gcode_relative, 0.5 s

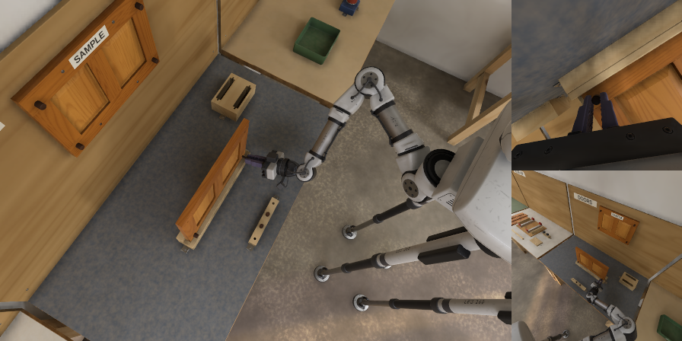R 755 209 67, 90 28 -32, -17 93 34, 13. Base. Camera 518 635 1143, 16 -35 -92, -78 -62 9

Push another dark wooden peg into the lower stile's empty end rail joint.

G91 G1 X7.8 Y2.1 Z-0.2 A0.0 B0.0 C0.0 S0.0
